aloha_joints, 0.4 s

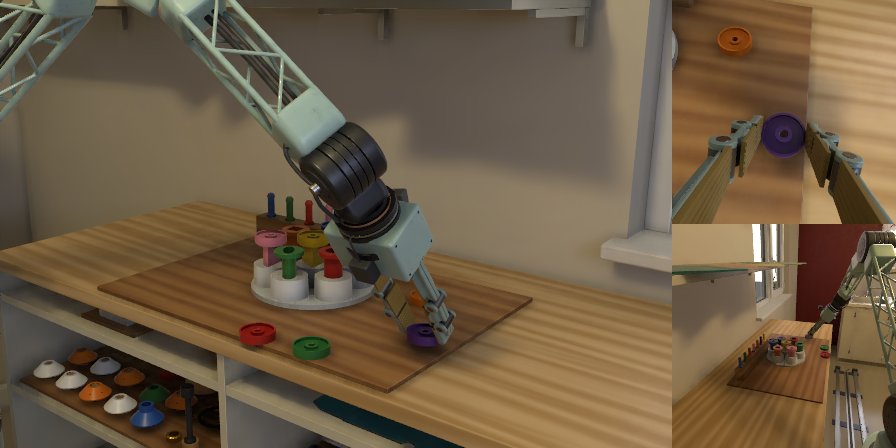R joints 77 46 87 47 49 -109, 423 -854 935, 57 -1 -82, 0 -100 1, 58. Torso joints 43. Base. Camera -573 -1493 1423, 75 61 -27, 63 -78 0
[1.341, 0.795, 1.511, 0.824, 0.862, -1.902, 0.33, 0.043, 0.000, 0.000, 0.000]

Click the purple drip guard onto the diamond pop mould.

[1.282, 0.687, 1.620, 0.835, 0.831, -1.863, 0.27, 0.043, 0.000, 0.000, 0.000]
